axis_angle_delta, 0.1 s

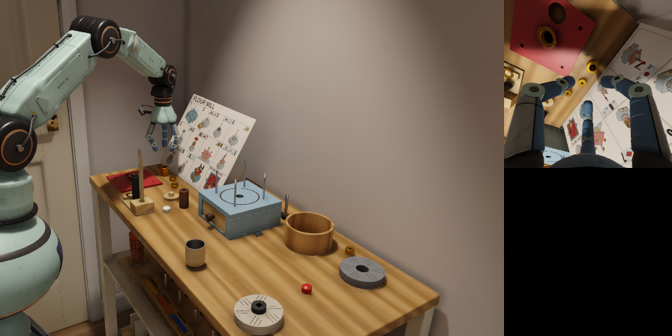R 515 329 120, 0 -1 -100, 100 4 0, 46, tips 0 -31 146, 27 15 147, -27 15 147. Base. Camera -110 -1091 641, 54 76 -36, 82 -56 5

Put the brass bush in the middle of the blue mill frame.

position: 0.4 1.4 -1.6; rotation: 0.86 -0.50 0.11 0.6; gripper: 4.5; thumb: 0.0 0.0 0.1; index: 0.1 0.0 0.0; middle: 0.0 0.0 0.0
